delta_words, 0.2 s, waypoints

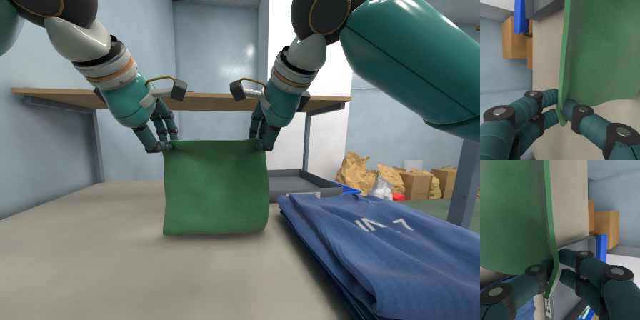R 41 11 363, -21 62 76, -6 -78 62, 0, tips 0 -11 147, 12 5 147, -12 5 148. L -154 12 339, 5 61 79, 5 79 -61, 0, tips 0 9 147, 12 -7 147, -12 -6 148. Base. Head -6 9. Camera 236, 0 15 99, 100 0 0

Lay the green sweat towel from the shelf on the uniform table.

R left 3 down 19 away 25 tipaway 1t500521490i500487494m500483492 L left 4 down 18 away 25 tipaway 1 tipright 1t500481490i500514494m500515492 B500500500
